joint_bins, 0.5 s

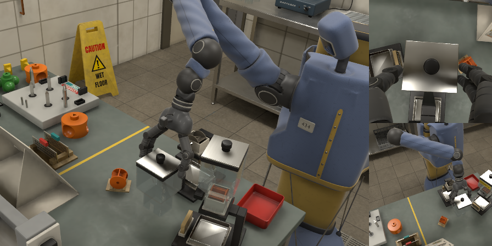R joints -28 139 41 113 -64 19 -110, 757 -330 179, 35 -5 -94, -12 -99 1, 123, tips 0 -74 177, 15 72 178, -15 71 178. Torso joints 376. Base. Camera 1635 218 975, -74 -41 -53, -53 85 8

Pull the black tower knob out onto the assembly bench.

155 121 137 148 110 147 136 210 128 128 128 128 128 128 128 128 128 128 128 128 128
